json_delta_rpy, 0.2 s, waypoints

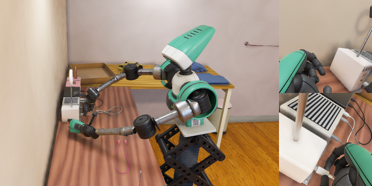R 613 -284 30, 20 9 -98, 5 -100 -9, 2, tips 17 35 106, 19 58 108, 7 45 63, -10 43 56, -22 42 51. L 656 -152 51, -2 -90 -44, -95 16 -27, 12, tips 17 -28 107, 18 -66 108, 6 -43 74, -10 -41 66, -22 -39 59. Base. Camera 607 1370 893, -20 -90 -38, -98 18 7

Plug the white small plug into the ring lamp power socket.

{"right": {"position": {"x": 1.3, "y": 2.2, "z": 0.6}, "rotation": {"roll": 4.0, "pitch": 2.4, "yaw": -3.9}, "grip": 0.00, "thumb": {"thumb_x": 1.3, "thumb_y": 7.8, "thumb_z": -3.4}, "index": {"index_x": 0.1, "index_y": -7.6, "index_z": -4.1}, "middle": {"middle_x": 0.0, "middle_y": 0.0, "middle_z": -0.1}, "ring": {"ring_x": -0.1, "ring_y": -0.6, "ring_z": 0.4}, "little": {"little_x": 0.6, "little_y": -0.7, "little_z": -0.1}}, "left": {"position": {"x": 0.0, "y": 0.0, "z": -0.1}, "thumb": {"thumb_x": 0.0, "thumb_y": 0.2, "thumb_z": 0.3}, "index": {"index_x": 0.0, "index_y": 0.0, "index_z": -0.1}, "middle": {"middle_x": -0.2, "middle_y": -0.3, "middle_z": -0.4}, "ring": {"ring_x": -0.1, "ring_y": -0.1, "ring_z": -0.1}, "little": {"little_x": 0.7, "little_y": 0.3, "little_z": -0.8}}, "base": {"forward": 0.1, "left": 0.0, "turn_left": 0.0}}
